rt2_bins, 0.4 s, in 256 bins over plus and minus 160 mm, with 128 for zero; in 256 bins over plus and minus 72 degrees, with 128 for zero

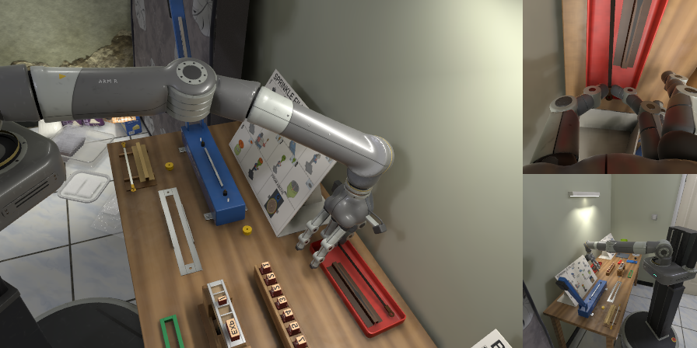R 479 -594 57, -3 5 -100, -86 51 5, 2, tips 0 -14 174, 30 94 176, 0 11 177, -30 95 176. Base. Camera -217 -700 868, 67 32 -67, 48 -88 6

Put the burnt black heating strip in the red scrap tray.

0 128 128 111 128 127 128 255 128 128 128 128 128 128 128 128 128 128 128 128 128 128 128
